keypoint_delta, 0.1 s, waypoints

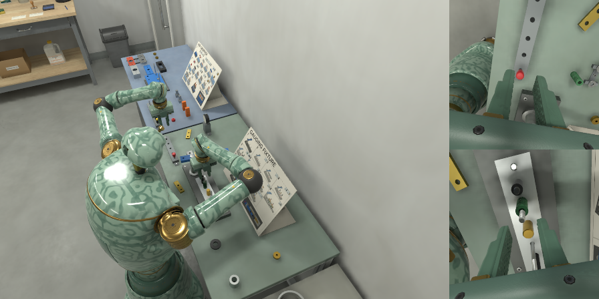R -111 1112 926, 0 100 1, 92 0 40, 32. L -330 1040 1213, 0 100 -1, 92 0 39, 24. Base. Camera 1252, -1 71 70, 100 2 0

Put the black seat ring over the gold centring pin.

R560480432465500482535500510 L500500499500500501500500501 B500500500
